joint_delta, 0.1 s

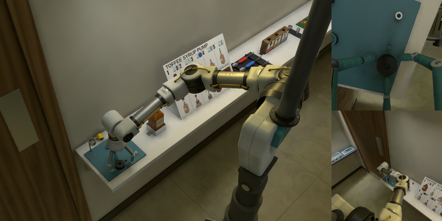R joints 72 -5 -103 68 77 -73 -78, 555 166 15, 0 0 -100, -91 42 0, 56, tips 0 -34 199, 30 17 200, -30 17 200. Torso joints 512. Base. Camera -192 815 1410, 41 -55 -73, -79 -61 1

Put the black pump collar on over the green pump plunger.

R500500500500499501500496t500502500i497499500m503498500 B500500500
